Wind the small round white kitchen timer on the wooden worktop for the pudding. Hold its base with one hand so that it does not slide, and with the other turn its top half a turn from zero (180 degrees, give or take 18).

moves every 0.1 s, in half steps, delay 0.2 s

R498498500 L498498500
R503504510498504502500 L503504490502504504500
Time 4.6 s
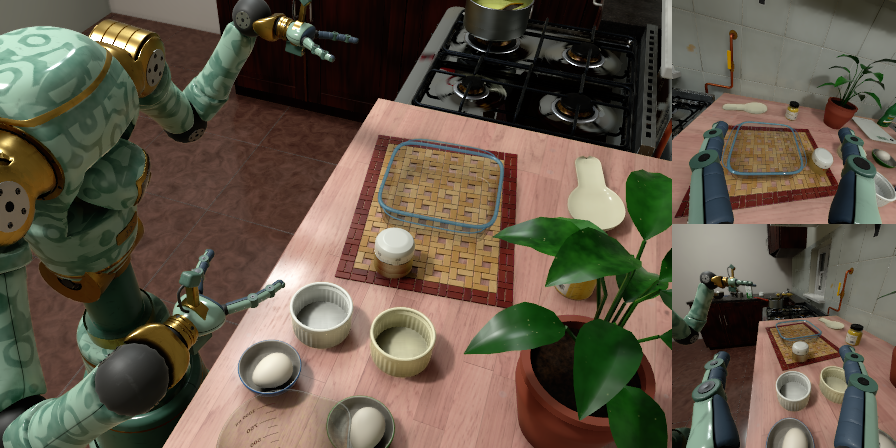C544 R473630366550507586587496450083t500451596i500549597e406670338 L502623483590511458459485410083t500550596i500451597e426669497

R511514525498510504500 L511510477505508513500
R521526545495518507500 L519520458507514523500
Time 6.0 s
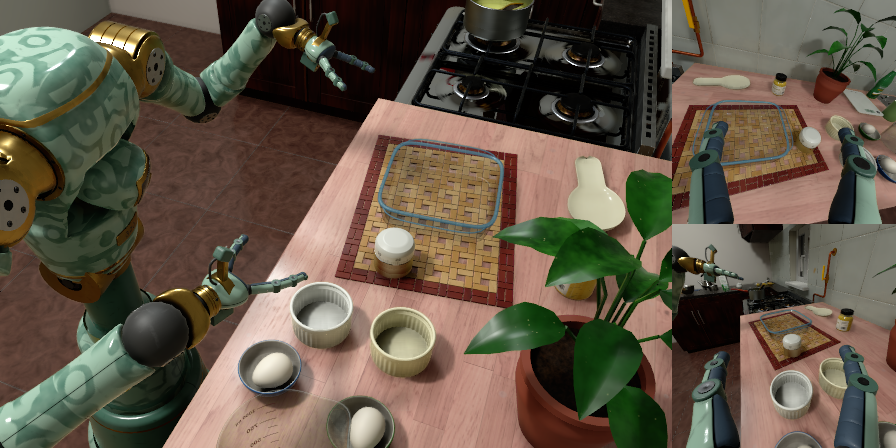C544 R480638378562515577578500437083t500450596i500549597e399645316 L507630471579533448451482415083t500550596i500451597e433662504

Re504452480
Re508460487
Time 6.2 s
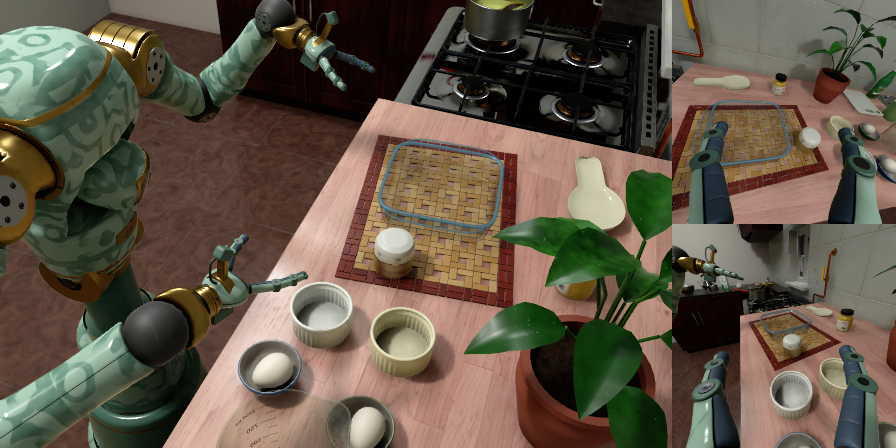C544 R480638378562515577578500437083t500450596i500549597e399639313 L507630471579533448451482415083t500550596i500451597e433662504

R500502502498502500500t500504500i500497500e507466489 L498500498502500502500t500496500i500504500
R505508513498506502500t500512503i500482504 L503504488505504509500t500488503i500519504
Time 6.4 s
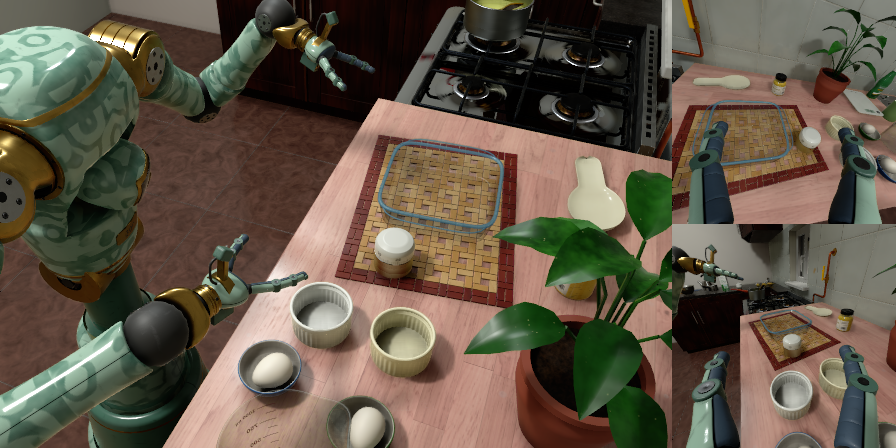C544 R480638378562515577578499437083t500450596i500549597e400634311 L507630471579533448451482415083t500550596i500451597e433662504

R511516523498508504500t500503500i500497500 L508510479507508513500t500497500i500503500
R512518532498508504500t500513502i500480502 L511514473508508515500t500487502i500519502
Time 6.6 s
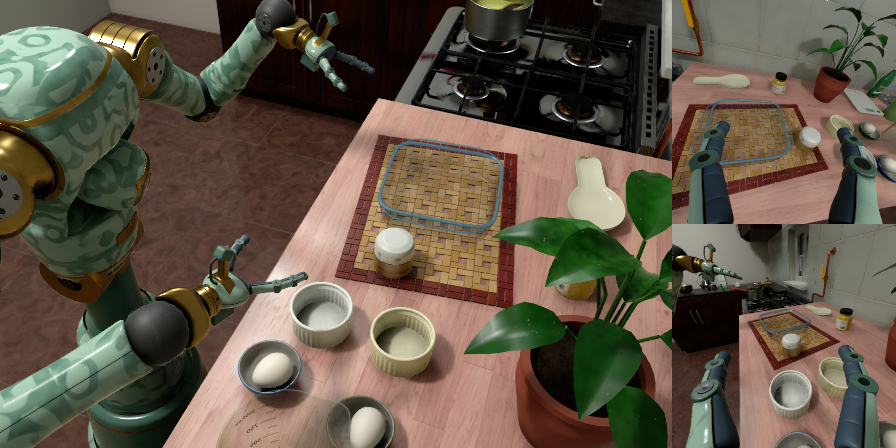C544 R480639379564516575576499435078t500455597i500544598e401632311 L508630470577536447451482415078t500545597i500456598e434661505

R512518534498510504500t500525500i500463496 L511514471508508517500t500504498i500493497
R512518532498512504500t500495499i500507498 L511514473508508517500i500493498
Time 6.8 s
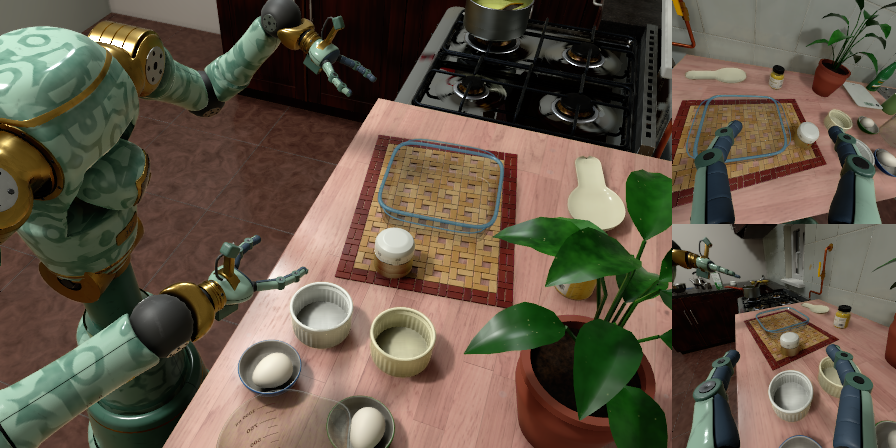C544 R482641382566518573574500433069t500459598i500538599e405632311 L509632467573542446449482416069t500541598i500462599e436659506

R521528543495518506500t500486497 L514520461513510524500
R533544560493524509500 L523530440522516535500
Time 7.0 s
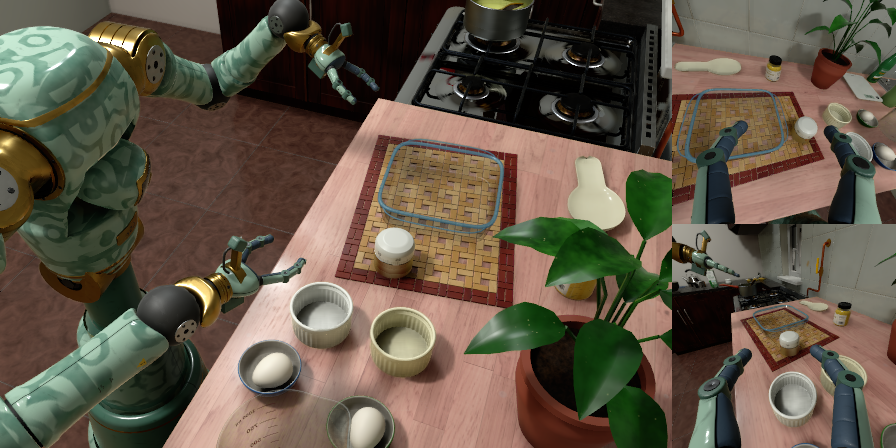C544 R484643386568519570572500430037t500472599i500520600e407638313 L511634464569548445448481417073t500543597i500460598e439656508

R542554571493532509500 L528540433529518542500e589432498
R544558575493534507500 L528546433533516544500e596456467
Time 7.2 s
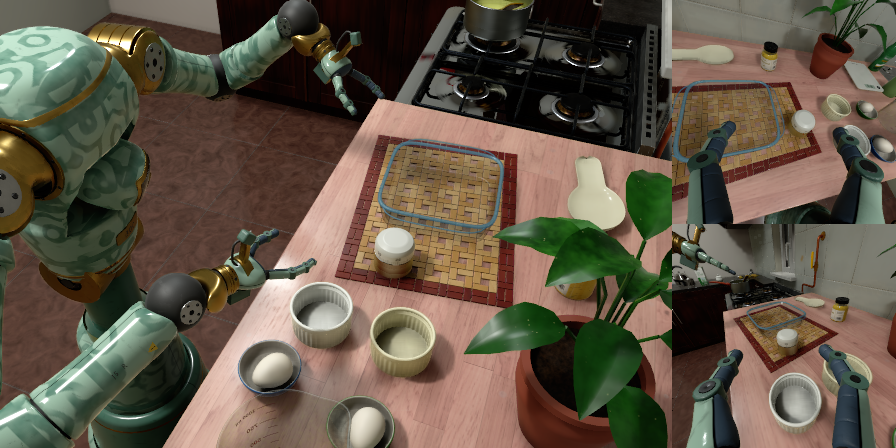C544 R487648392573523564566501425074t500456597i500541598e413650320 L513637458559560446445480419079t500546596i500455597e446649510

R540560575495532506500 L522548430535514542500e600482433
R538564571495532506500 L520548428538516541500
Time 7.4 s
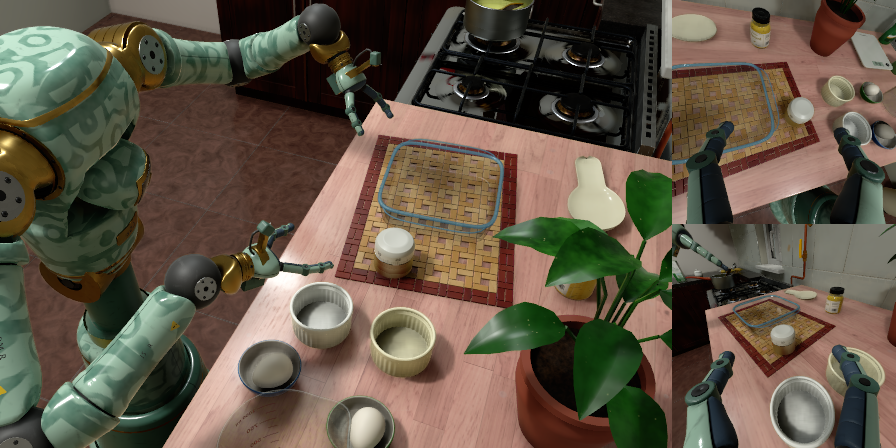C544 R492654400580527554556501417079t500454596i500545597e418663332 L516643451545575451444481419080t500546596i500455597e456644507

R539568567496534504500 L519550426540516537500
R539572565498534502500 L519554424542516535500e576484402
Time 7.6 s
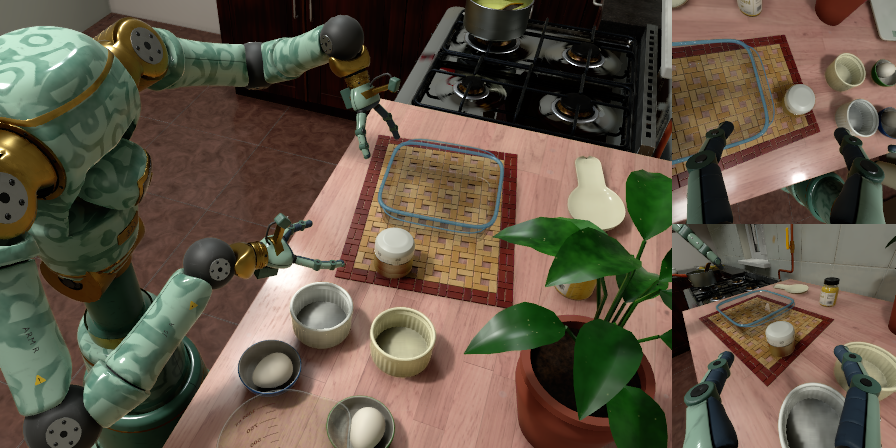C544 R497661407585530544546501411080t500454596i500545597e420672346 L519648444530587460442483420080t500546596i500455597e466643498

R535570560498534500500 L516554427543514531500e565470411
R533566550498532498500 L513554435541512525500e552464417
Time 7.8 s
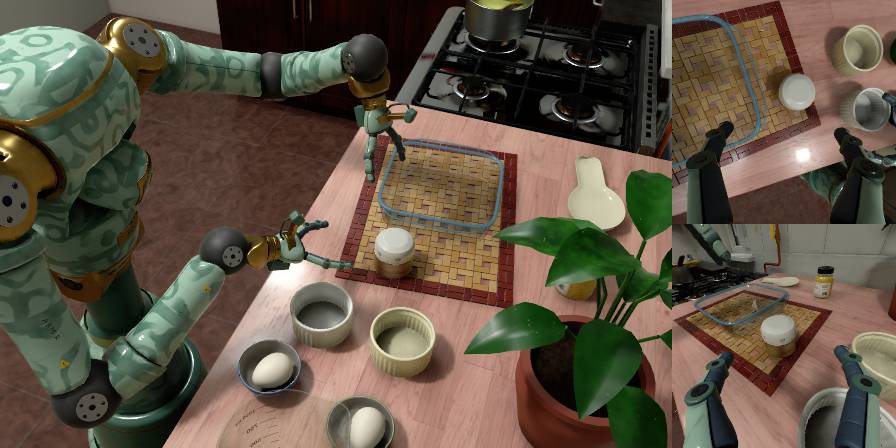C544 R502669414589531533534500406080t500454596i500545597e419677360 L521654437516595473440488421080t500546596i500455597e474642488

R526556537500528496500 L510546449534510516500e538468430
R517542526500520496500 L506534462525508511500e524480444
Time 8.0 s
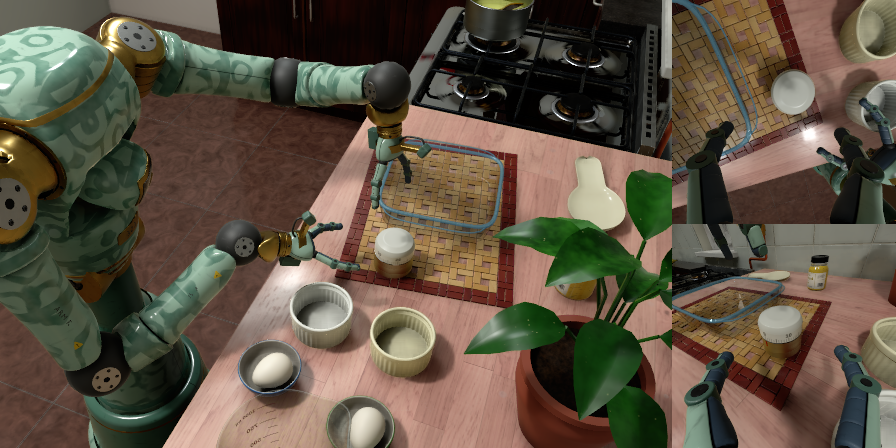C544 R506676420593531521522500403080t500454596i500545597e418680372 L523660430506599487437494422080t500546596i500455597e480638480

R506524515500512498500 L501520478515504506500
hold
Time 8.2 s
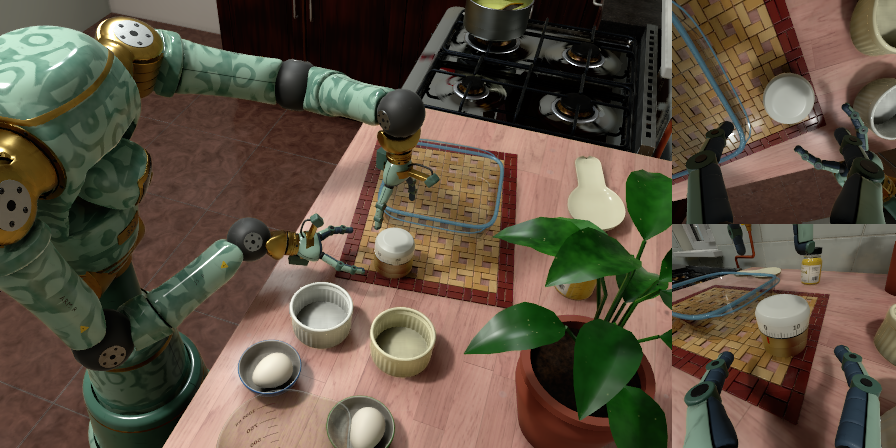C544 R508681423594530514515500401080t500454596i500545597e416680380 L524664426501600497435499424080t500546596i500455597e483636474

R498498498
hold
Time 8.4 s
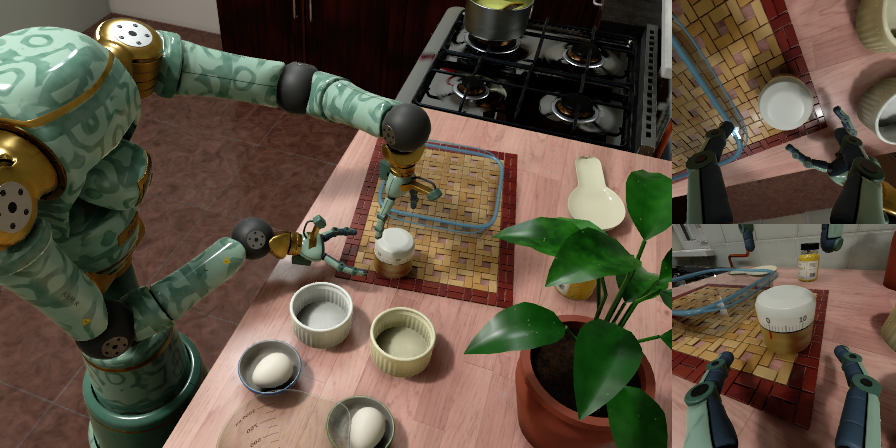C544 R508683424595529512512500401080t500454596i500545597e416680382 L524665425500600500435500424080t500546596i500455597e483635472

R498498498
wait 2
R496496498 L496498498
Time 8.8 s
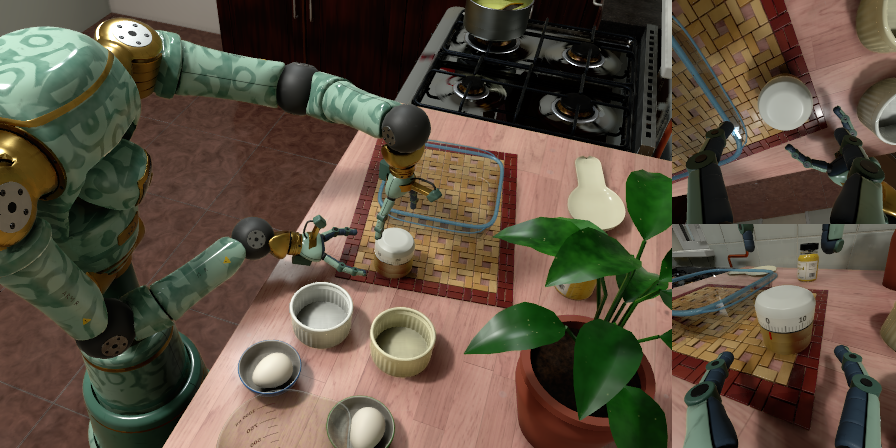C544 R508683423595529512513500401080t500454596i500545597e416680382 L524665425500600500435500424080t500546596i500455597e483636472

hold
R496498498
hold
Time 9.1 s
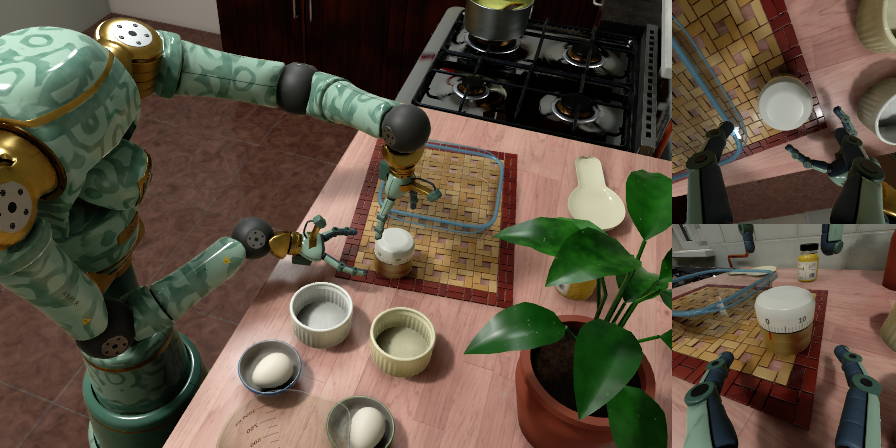C544 R508682423595529512513500401080t500454596i500545597e416680382 L524665425500600500435500424080t500546596i500455597e483636472

hold
R512502499 L496512498
R530508501 L498528496
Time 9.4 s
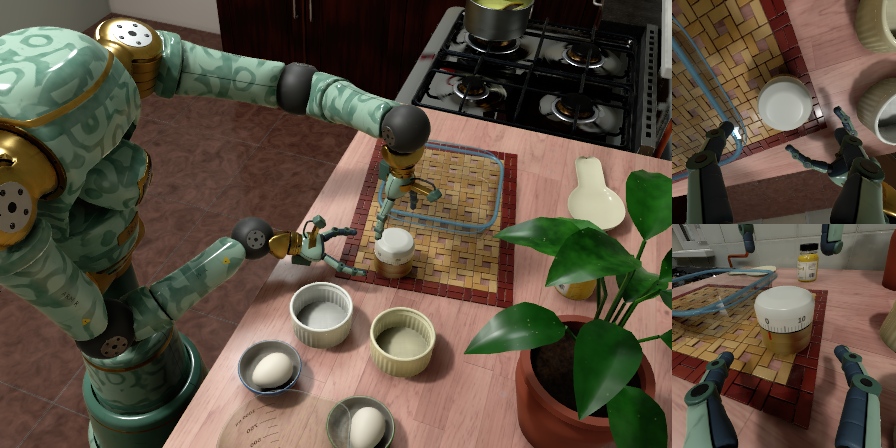C544 R508682423595529512513500401080t500454596i500545597e416680382 L524665425500600500435500424080t500546596i500455597e483636472

R546512503 L498540496
R550514504500500498500e547480511 L498546496
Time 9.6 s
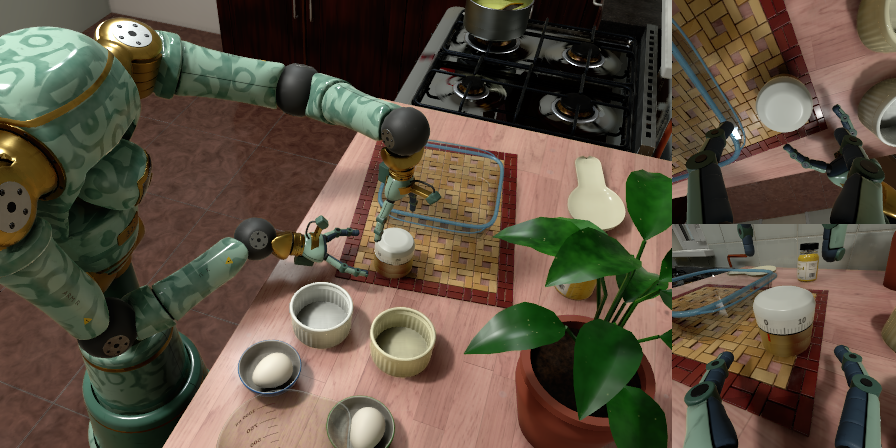C544 R511683423595529512513500401080t500454596i500545597e418679383 L524668425500600500435500424080t500546596i500455597e483637472

R546512503 L498540498
R536510502t500505500i500496499 L496532498t500495501i500504500
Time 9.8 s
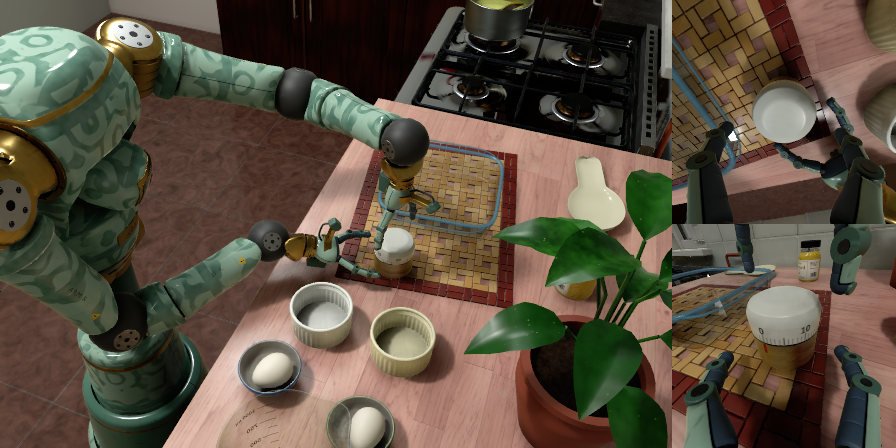C544 R517685424595529512512500401080t500454596i500545597e423677384 L524673425500600500435500424080t500546596i500455597e482639471

R520506502t500506500i500496500 L496518498t500494501
R508502501t500505500i500496500 L496508500t500494500i500504500
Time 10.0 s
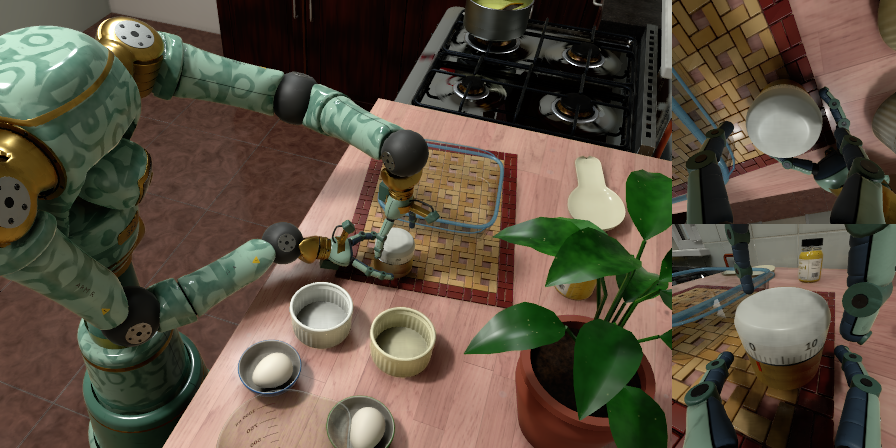C544 R521686424595529512513500401078t500455596i500544597e426676386 L524677424500600500435500424079t500545596i500456597e481640471

Rt500503500i500495500 L496502500i500504500
R498498498t500502500 Li500504500
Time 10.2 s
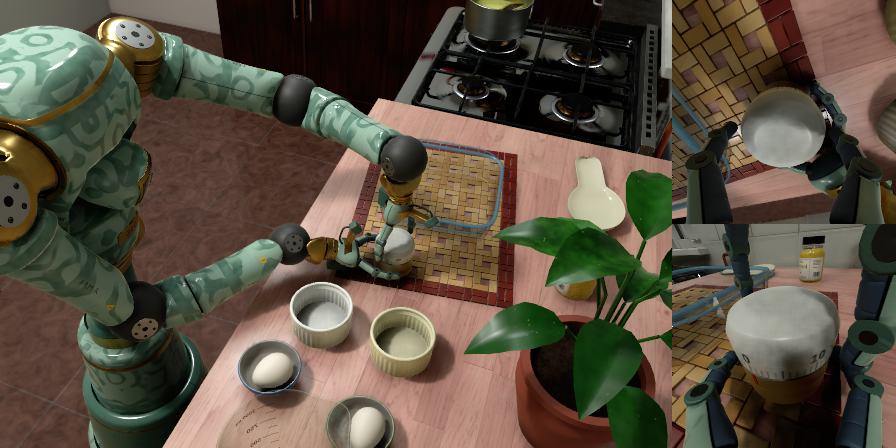C544 R523687425595529512513500401071t500459596i500541597e427675386 L524678424500600500435500424071t500541597i500459597e481641471

Rt500502500i500496500 Lt500499500i500504500
R498498498t500502500i500495500 L498500500t500498500i500504500
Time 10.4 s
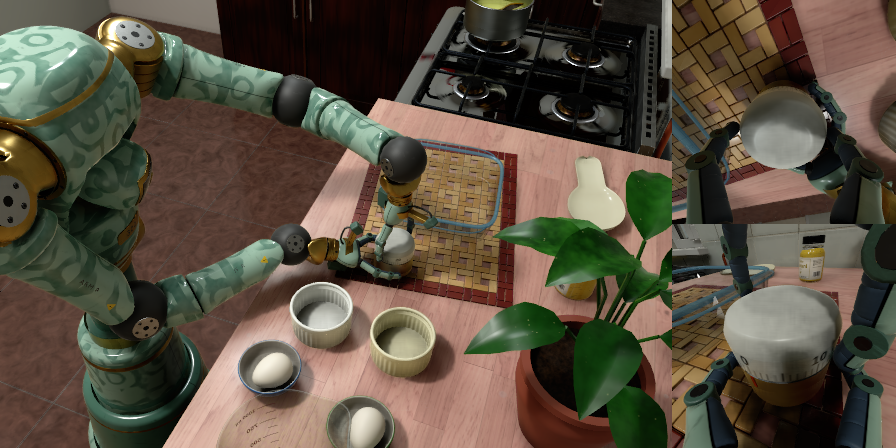C544 R523687425595529512513500401066t500461596i500538597e428675386 L524679424500600500435500424067t500539596i500462597e481641471

Rt500503500i500495500 Lt500497500i500504500
R498498500t500503500i500501500 Lt500497500i500499500
R498498500t500502500i500501500 L496498498t500499500i500501500
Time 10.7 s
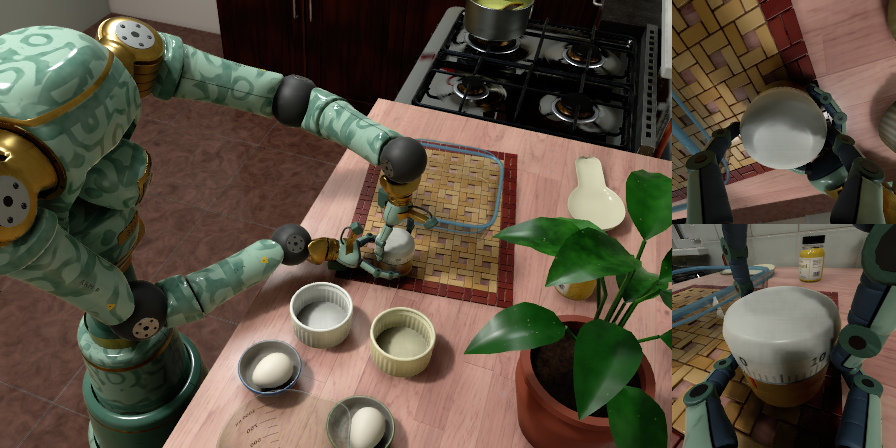C544 R523687425595529512513500401063t500462596i500537597e428675386 L524679425500600500435500424064t500538596i500463597e481641471

Rt500516500i500472497 Lt500483500i500528497
Rt500534492i500449480 Lt500465492i500551480
Rt500545481i500442461 Lt500455481i500558462
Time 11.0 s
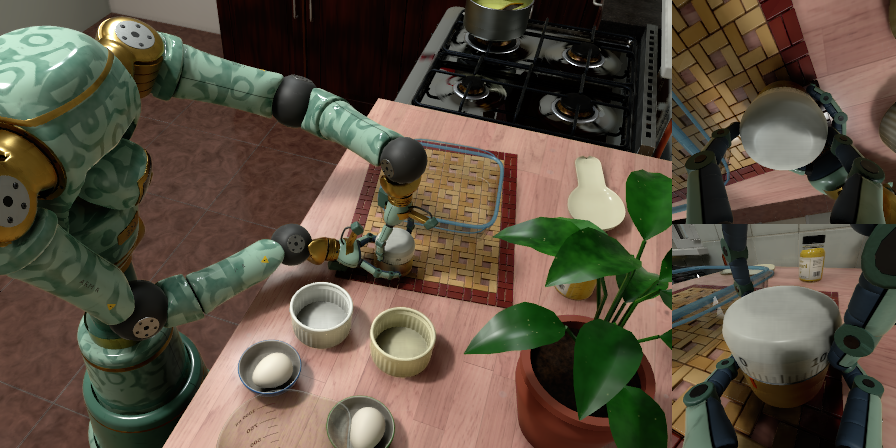C544 R523687425595529512513500401063t500464596i500538597e428675387 L524679424500600500435500424063t500537596i500463597e481641471

Ri500443462 L496498498500504500500
Rt500545479i500444460 L496498500500524500500t500455479i500556460
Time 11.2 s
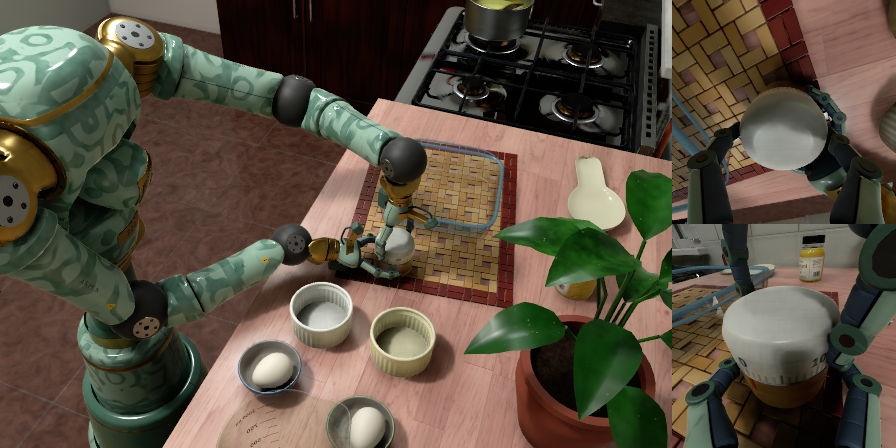C544 R523687425595529512512500401058t500466597i500535597e428675387 L524679424500600500435500424059t500535597i500465597e481641471

L496498500500548500500
L496498498500578500500
